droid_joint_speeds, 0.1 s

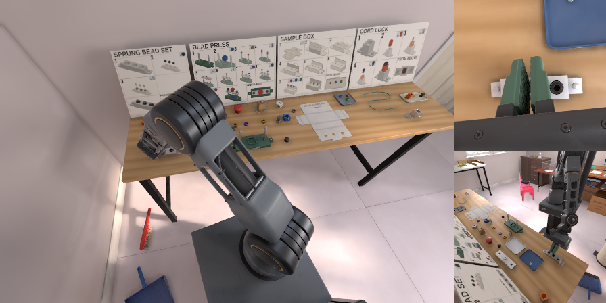R joints -32 40 105 -97 25 -54, 573 224 76, 70 -6 -72, -9 -100 0, 6. Torso joints 485. Camera 8 141 703, 55 -20 -81, -35 -94 0

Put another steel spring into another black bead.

[-0.03, 0.11, -0.06, 0.13, 0.01, -0.08, 0.96, 0.000]
